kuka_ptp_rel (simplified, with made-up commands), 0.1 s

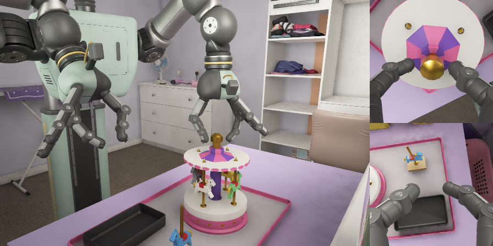R joints 116 53 -105 135 -74 -24 -103, 541 -208 245, 64 4 -77, 6 -100 -1, 26, tips 0 -23 145, 23 101 131, 0 21 147, -23 101 131. L joints 124 4 -130 84 -56 37 -138, 584 36 206, 1 1 -100, -61 -79 -1, 39, tips 0 29 145, 23 -101 130, 0 -27 147, -23 -101 130. Torso joints 654. Camera 950 -429 373, -69 68 -23, 70 71 0

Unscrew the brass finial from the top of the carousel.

R: GRIP(25.7)
L: GRIP(26.3)
L: SET_middle({middle_x 0.0, middle_y 1.1, middle_z 0.0})
